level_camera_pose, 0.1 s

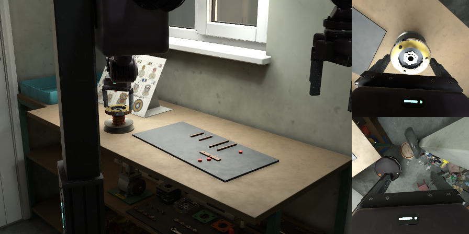R 315 239 857, 0 100 0, 33 0 -94, 110. L -249 559 1856, 0 100 0, -94 0 35, 110. Base. Camera 1466, 0 31 95, 100 0 0
R579560464500600500533500406110 L438640714500600500406500535110 B500500500

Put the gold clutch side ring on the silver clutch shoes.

L438638714500600500406500535110
